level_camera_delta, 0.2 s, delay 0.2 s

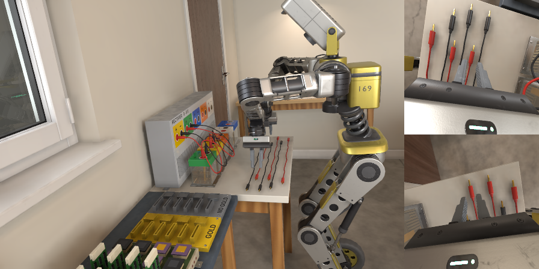R 303 530 1685, 12 91 40, 96 0 -29, 22. L 171 530 1245, -12 90 -41, -96 0 29, 22. Base. Camera 579, -3 29 96, 99 11 0

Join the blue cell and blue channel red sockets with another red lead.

R506533518500500500500 L495533481 B500500500
